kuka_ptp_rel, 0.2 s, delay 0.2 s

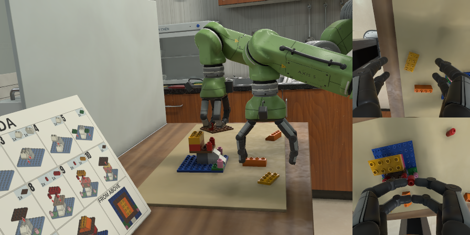R joints -23 8 30 72 122 144 -120, 503 -23 106, 0 -1 -100, -7 -100 1, 11, tips 18 -13 130, 18 13 130, -18 7 127, -18 -7 128. L joints -16 -34 45 98 126 141 -37, 344 124 74, 0 0 -100, 100 3 0, 99, tips 19 58 147, 18 -58 147, -18 -57 147, -18 58 147. Torso joints 772. Base. Camera 234 1015 366, 35 -92 -20, -94 -34 -8

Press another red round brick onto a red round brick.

R: PTP_REL {A1 -0.21, A2 0.07, A3 -0.06, A4 -0.06, A5 0.08, A6 -0.12, A7 0.30}
R: GRIP(0.0)
L: PTP_REL {A1 0.04, A2 -0.05, A3 -0.01, A4 0.06, A5 0.03, A6 -0.02, A7 -0.02}
L: GRIP(100.0)
